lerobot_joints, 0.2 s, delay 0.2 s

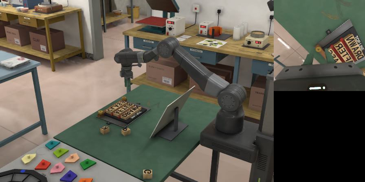R joints -1 68 34 0 78 125, 789 -48 121, 1 0 -100, -83 56 0, 38. Torso joints 533. Base. Camera -430 1477 1024, 54 -72 -43, -81 -59 -2
{"j1.pos": -1.2, "j2.pos": 68.2, "j3.pos": 33.6, "j4.pos": 0.2, "j5.pos": 77.6, "j6.pos": 125.2, "grip.pos": 34, "t1.pos": 533.2, "forward.pos": 0.0, "left.pos": 0.0, "turn_left.pos": 0.0}

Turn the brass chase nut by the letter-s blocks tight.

{"j1.pos": 1.1, "j2.pos": 60.0, "j3.pos": 39.6, "j4.pos": 0.2, "j5.pos": 80.1, "j6.pos": 122.8, "grip.pos": 54, "t1.pos": 533.1, "forward.pos": 0.0, "left.pos": -0.1, "turn_left.pos": 0.0}
